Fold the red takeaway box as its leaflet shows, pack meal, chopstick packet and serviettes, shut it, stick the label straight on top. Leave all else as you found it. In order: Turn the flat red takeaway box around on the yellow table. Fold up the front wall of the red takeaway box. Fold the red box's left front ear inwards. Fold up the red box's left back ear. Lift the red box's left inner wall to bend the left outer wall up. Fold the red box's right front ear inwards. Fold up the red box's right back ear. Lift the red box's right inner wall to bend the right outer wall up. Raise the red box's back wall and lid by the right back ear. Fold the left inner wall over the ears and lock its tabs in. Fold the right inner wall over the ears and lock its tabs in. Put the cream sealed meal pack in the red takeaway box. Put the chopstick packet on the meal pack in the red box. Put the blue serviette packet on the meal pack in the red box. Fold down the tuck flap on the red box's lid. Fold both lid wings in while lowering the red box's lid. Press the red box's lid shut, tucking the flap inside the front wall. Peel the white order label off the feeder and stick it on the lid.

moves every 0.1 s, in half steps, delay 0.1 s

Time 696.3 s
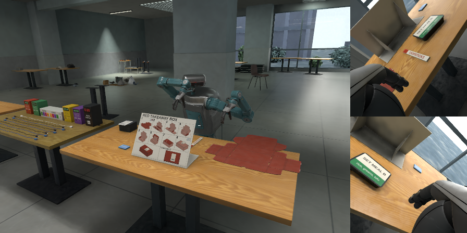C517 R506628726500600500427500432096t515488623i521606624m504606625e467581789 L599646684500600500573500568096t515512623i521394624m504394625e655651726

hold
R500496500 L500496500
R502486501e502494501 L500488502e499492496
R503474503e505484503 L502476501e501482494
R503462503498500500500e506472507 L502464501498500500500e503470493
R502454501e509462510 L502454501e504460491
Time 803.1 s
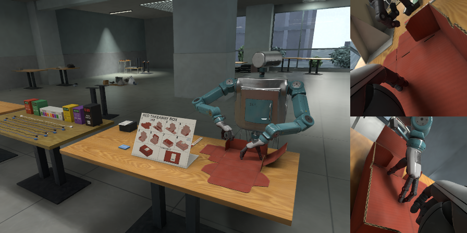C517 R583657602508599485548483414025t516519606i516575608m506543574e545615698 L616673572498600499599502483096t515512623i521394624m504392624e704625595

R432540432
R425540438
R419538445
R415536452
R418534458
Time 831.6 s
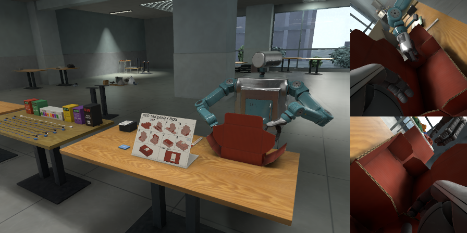C517 R578666592499597477575486436000t517536607i520550607m507546561e550617687 L640638565489599490596508475047t515484624i521422625m504422625e729614589

hold
hold
L496502501
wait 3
L512502491500500502500
L530502480501502504500
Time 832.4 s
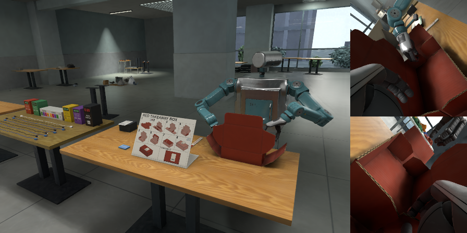C517 R578666592499597477575486436000t517536607i520550607m507546561e550617687 L639638565489599490596508475047t515484624i521422625m504422625e728615589

L556502466500504508500
L574502458499504513500
Rt506515494i503486488 L585502453499504513500
L589506450501506512500
L583512451499506515500
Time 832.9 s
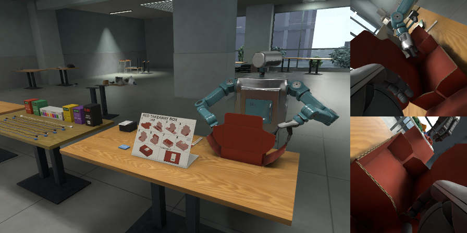C517 R578666592499597477575486436000t517536607i520550607m507546561e550617687 L655638557480598490595516472047t515484624i521422625m504422625e740614592

L572522456500506516500
R499514502 L551540463500508518500
L530558470502510518500
L512568481502510518500
L498564490502510516500
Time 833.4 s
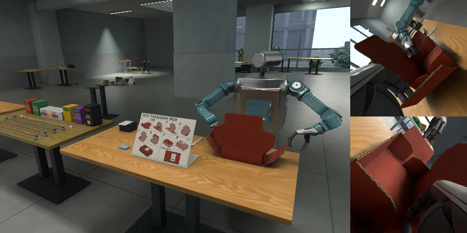C517 R578666592499597477575486436000t517536607i520550607m507546561e550617687 L671646546464593493589531466047t515484624i521422625m504422625e746617596

L480546503501506512500e480520503
L462528515
L452512524500500502500
L449502527
L451494526
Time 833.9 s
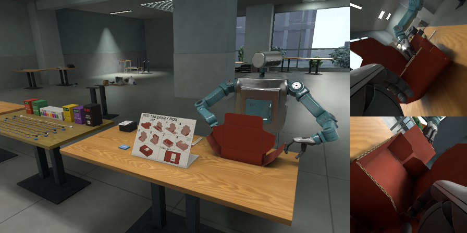C517 R579666592499597477575486436000t517536607i520550607m507546561e549617687 L664656548455589496584540462047t515484624i521422625m504422625e741623598

L455490525
L457488525
L456488523m500499500
L456490523
L456492523
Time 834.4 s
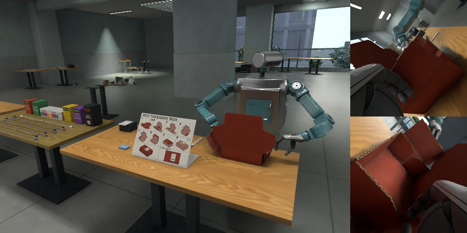C517 R579666592498597477575486436000t517536607i520550607m507546561e550617687 L652653555455589496584540462047t515484624i521422625m504422625e738625598

L456494523
L456496523
L456500523m499499501
L456504523e483502498
L460506522
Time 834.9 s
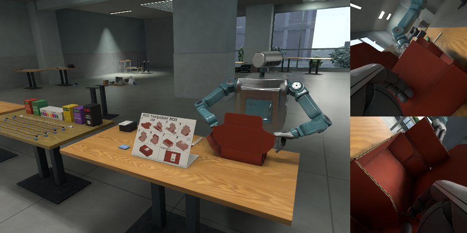C517 R579666592499597477575486436000t517536607i520550607m507546561e550617687 L641652561455589496584540462046t515484624i521424625m504422625e733627598

L464510521m500501499
L467516524500502498500i501494501m501501499
L471522523499502496500i501491501
L474526521496500491500i501489501
L479526515493500481500i501487501
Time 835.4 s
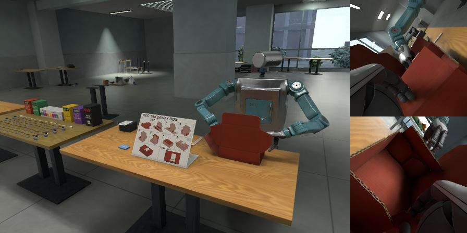C517 R578666592498597477575486435000t519535608i520550607m507545561e550617687 L633653567456590496583539462044t515484624i521429624m504422625e729628598

L483522506489500472500i501491501
L488520501486500466500
L489522498485500464500i501499501
L491524498487500464500i500505500m500499501
L495520495491500471500i499506500
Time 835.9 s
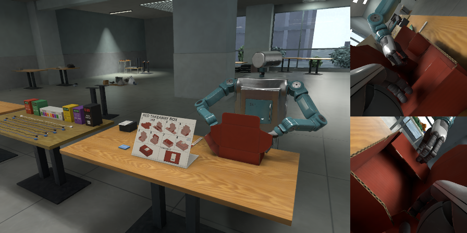C517 R578666592498597477575486435000t519535608i520550607m507545561e549617687 L629657569477596487590516459050t515484624i522415626m504423624e723624594

L499514494493500481500i499505499m500499501
L503508495495498489500m500500501
Li500503499
hold
L501504498
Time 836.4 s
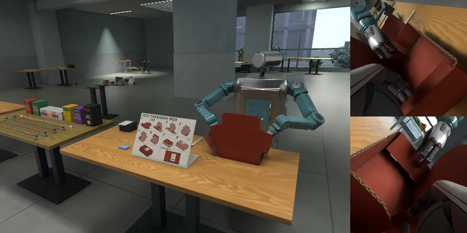C517 R578666592498597477575486435000t519535608i520549607m507545561e550617686 L628660568491598481591500459048t515484624i521421625m504421625e718621592

Li500502500
L500504498t500497500i500500501
L496508501500504500500t500495500
Rt502515493i503486487 L495516503500508500500
L493524506500510498500t500496500
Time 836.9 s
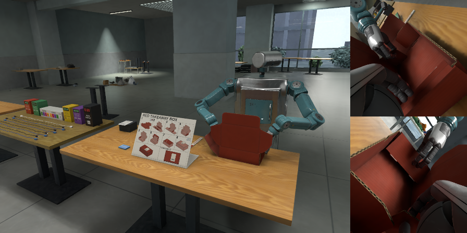C517 R578666592498597477575486435000t519535608i520549607m507545561e550617686 L628660568491598481591500458046t515482624i521421626m504421626e718621592

L493530506500510498500i500504499m500502499
L495530503500508500500t500496499i500505499m500503499
L500530500t500495499i500506499m500504499
L501528498500502500500
L501526498t500496499m500502500
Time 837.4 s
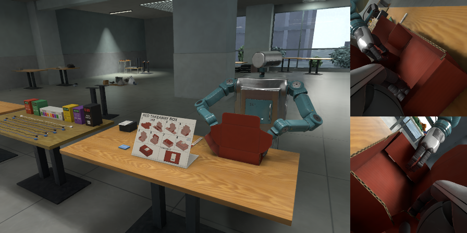C517 R578666592498597477575486435000t519535608i520549607m507545561e549617687 L627666570490598482588500452037t515477624i521425625m504424625e716623593

L500520498t500496499i500503500m500502500
L500514498t501495499i500504500m500502500
L500510500t501494499i500505500m500502500
L500506500t501493499i500505500m500502500
Lt501492499i500505500m500503500
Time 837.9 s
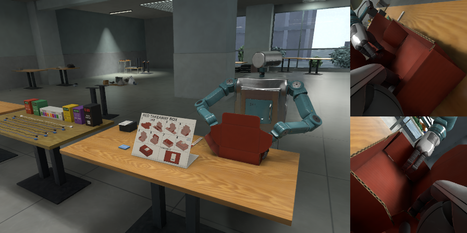C517 R578666592498597477575486435000t519535608i520549607m507545561e549617687 L627670569490598482587500451031t515474623i521428625m504427624e715625594

Lt501491498i500505499m500503499
Lt501490498i500506499m500504500
Lt501489498i500507499m500503500
L496502501502500500500t501491498i500504499
Lt502487496i500506498m500502499
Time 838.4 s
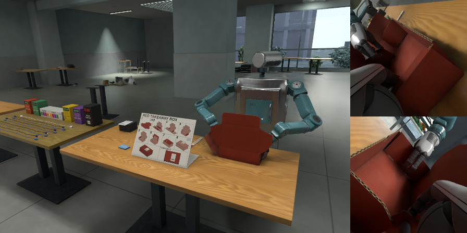C517 R578666592498597477575486435000t519535608i520549607m507545561e549617687 L628671569490598481587500452024t515471623i521433625m504432624e716625594

L497500503499500502500t502486496
L499500502497500503500t502484496i499508498m500504499
L499500502497500503500t502484496
L498500500495500505500t502484495i500508498
L496500501493502506500t502483495i500508498m500503500
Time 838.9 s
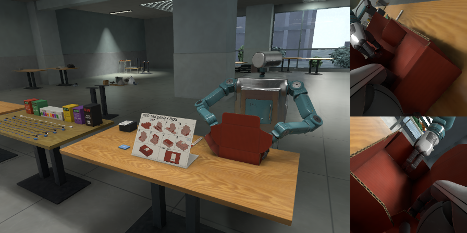C517 R578666592498597477575486435000t519535608i520549607m507545561e549617687 L629671569490597480588499452015t515467623i520437624m504436623e717625594

Rt501515493 L499500502493502506500t502483495i500508498m500503500
L499498502493500506500t502483494i499509497m500504499
L498498500493500506500t502481493i499511497m500505499
L498498500493500504500t502481493i500511497
L500498500491500506500t502481493i500510497m500504499
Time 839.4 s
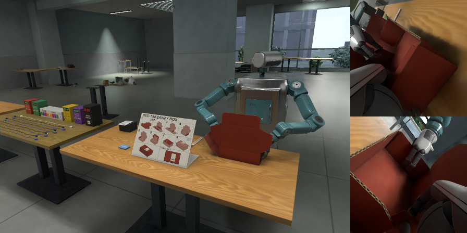C517 R578666592498597477575486435000t519535608i520550607m507545561e549617687 L630671568486595473588499452007t515462622i520441623m504439623e721626595

L503500497486500510500t502480492i500511496m500505498
L509500494480500513500t502480491i499513495m500506498
L512502491477500514500t502480491i499514494m500507497
L512502491480500511500t502485494i499511496m500506498
L510500491485500508500t502483493i500513495m500508497
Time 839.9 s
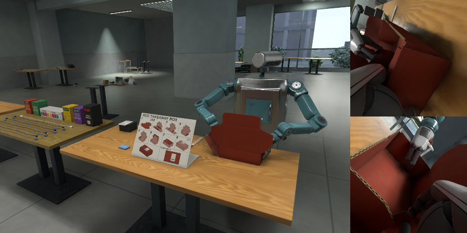C517 R578666592498597477575486435000t519535608i520549607m507546561e549617687 L631671567478589460588500452004t515459622i521441624m504440624e727628598

L507500494491500504500t503480491i500515494m500509496
Lt503477489i499517493m501510495
L501500498498500500500
hold
Lt503478490
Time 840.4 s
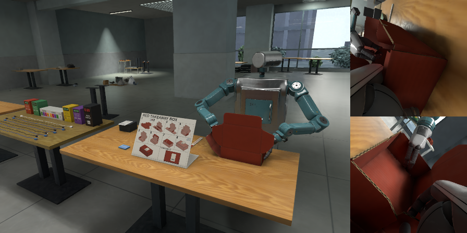C517 R578666592498597477575486436000t519535608i520549606m507546561e550617686 L632671566474585454587500451004t515459622i520441624m505440624e731629599

L501502496496500501500t502484493i501513496m500508496
L501504498493500504500t502488496i501510497m500507497
L502506500487500507500t501491497i500508498m500506497
L502510501482500510500t501493498i499506498m500505497
L502516500480498511500t501494498i500505498
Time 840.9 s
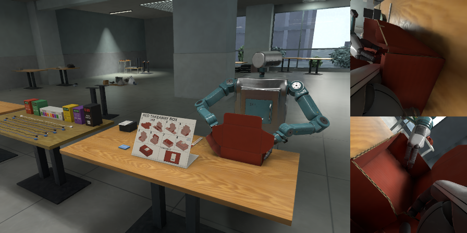C517 R578666592498597477575486436000t519535608i520549606m507546561e550617686 L632671566471581449587500451005t515460623i521441624m505440624e732630600

L504524499481500509500t500494498i500504499m500504498
L506534501483502508500t499493498
Rt500515492i503486487 L506542501483502508500t499491497i499504499m500501500
L509548502483502506500t499491497
L509552502483502506500
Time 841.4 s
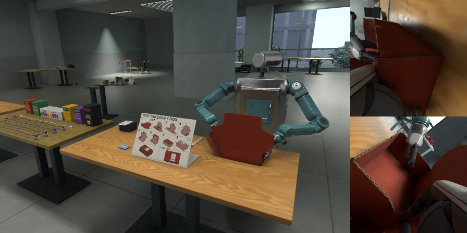C517 R578666592498597477575486436000t519535608i520549606m507546561e550617686 L631670566467574441588501453006t518463624i521442624m505441624e735632603

Lt498491497i500503499
hold
L509552502483504506500
Lt499492497
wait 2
Rt500513493i503487488 L510552500
Rt500511495i503488490 L510554500
R500512500t499510496i502489491 L511556502481504509500
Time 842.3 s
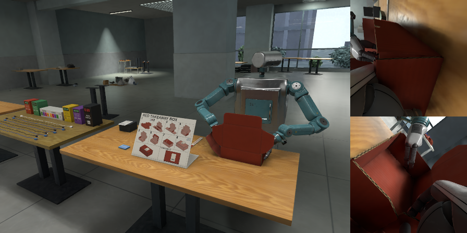C517 R578666592499597477575486436000t519535608i520549606m507546561e550617686 L631670566468574441588501453007t517463624i521442624m505441624e734633604

Rt499509496i502490492 L511558502480504509500
R499504496i502491493 L499504496500500500500
hold
hold
hold
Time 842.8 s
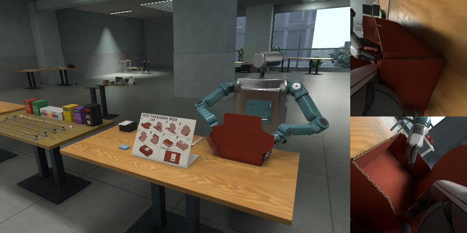C517 R578666591499597478575486436000t518535608i520549607m507546561e550617686 L631670565470577443589500454006t516463623i521443624m505441624e733632602

hold
hold
Rt500508496i502492494
Ri502493494 Lt499492498i500502499
L498508500495502505500t499493498
Ri502493495 L499514502493502506500i500501500
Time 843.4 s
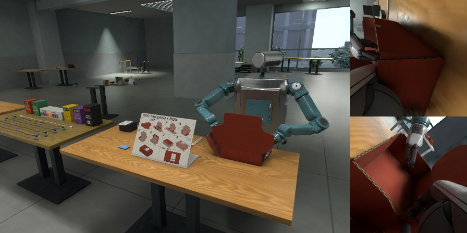C517 R578666592499597478575486436000t518535608i520549607m507546561e550617686 L631670566469574441589501454007t517463624i521443624m505441624e734633603

L499522502491502504500m499500500
L497532503490502502500t498493498
R500504498 L497540503488502503500
L499548502487502505500
L499552502487502505500
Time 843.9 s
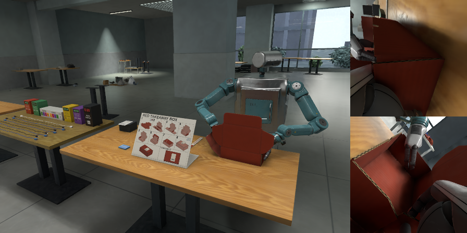C517 R579666592499597477575486436000t518535608i520549607m507545562e550617686 L630670566468572438589500454009t516466624i521443624m504441624e734634605

L500550502487502505500m500500501
R497504495500500500500 L500552500
R499504496 L499504496500500500500
hold
hold
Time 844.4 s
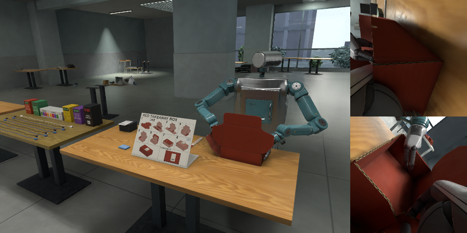C517 R579666592499597477575486436000t518535608i520549607m507545561e550617686 L631671566471575440589498455008t514465624i521443624m504441625e733634604

Li500502500m500501500
Lt501492498
Rt499505498i501495497m500500501 L498504500497502503500t501490497i500503499m500502499
Rt500501499i500499499 L498506500499504502500t501483494i499506497m501503498
R500502498t500499500i500501500m500500501 L498506500500504502500t501482493i499507497m501504498
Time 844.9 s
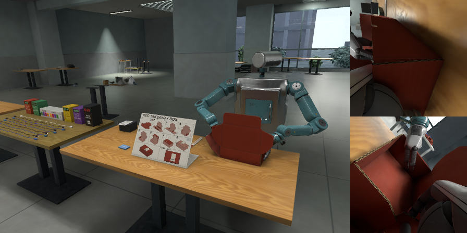C517 R578666592499597477575486435000t518535608i520549607m507545562e550617686 L630671565470573439589499455006t515464624i521444624m504442624e733634605

R500500498t500498500m500500501 L498506500506506499500t501481493i500507497
R500498498t500498500i500502500m500500501 L498506500510508498500m500503499
R498494499t500497500i500502500m500500499 L498508499511510495500
R500488500t500494499i499508500m500500502 L500508500511508495500
R500476500t499491499i498514501m500498506 L500508500511506495500t502483494
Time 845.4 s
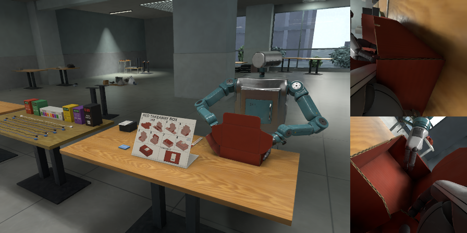C517 R578665592499597477575486436002t518531608i519552607m507545562e549617686 L630671565469578445587500451005t514463624i521444624m504443624e732632602

R500466500t498488499i497518500m500498508 Li499508497
R498456500502500500500t497489500i498516500m500498508
R499450504504502499500t499494500m500500506 L500508502503502497500
R496444511506504501500t500499499
R496440519508506500500t501502499
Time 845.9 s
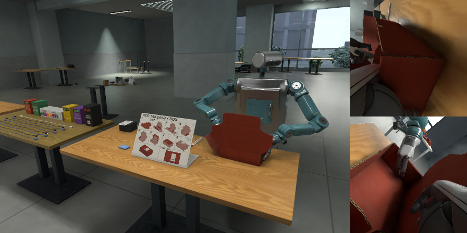C517 R578654593499598479575487435026t516517607i517574607m507543573e547613686 L630671565469580448586500449005t513463624i521444624m504442624e731630600

R496436526510506500500m500500501 L498508500502502500500
R494440526512506499500t500501500
R495456522510506500500
R497472513506504501500
R499488504
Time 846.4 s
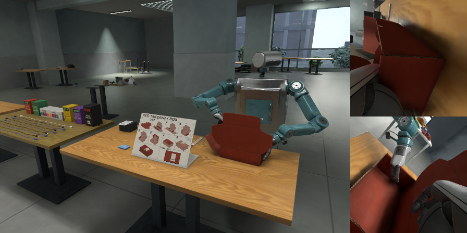C517 R577640599497599487571493430024t516519606i517574607m507543574e543605689 L630671565469580449586501449005t513463624i521444624m504442624e731630600

R500496500
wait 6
Ri500500501
Rt501498505i499504507m499500506
Rt503490513i500514515m498505523
Rt500479516i502525515m498528543
Rt498473511i504522509m499551543
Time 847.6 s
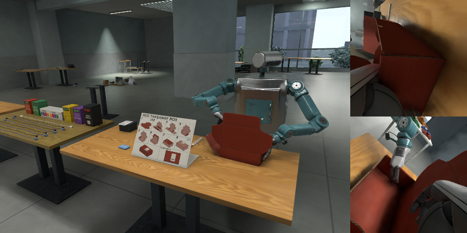C517 R577638600497599488571493430030t518516613i516581616m505543583e543604689 L630671565469580449586501449005t513463624i521444624m504442624e731630600

Rt498479504i502511502m502556526
Rt499490499i502502500m499537507
Rt499496499i502503499m499518500
hold
hold
